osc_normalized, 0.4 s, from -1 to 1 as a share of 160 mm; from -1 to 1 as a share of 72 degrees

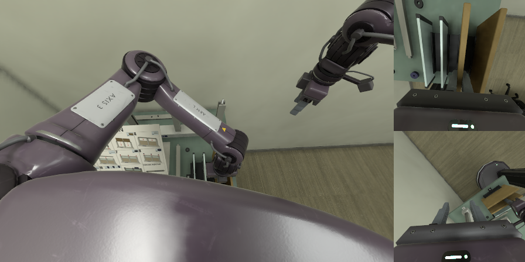R 506 -267 356, 0 0 -100, -94 34 0, 50. L 274 -51 113, 0 0 -100, 24 -97 0, 10. Base. Camera 121 10 771, 47 9 -88, 19 -98 0

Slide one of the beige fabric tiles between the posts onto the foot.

[0.000, 0.000, 0.000, 0.000, 0.000, 0.000, 0.10, 0.061, 0.061, 0.372, -0.002, -0.001, 0.066, 1.00, 0.000, 0.000, 0.000]
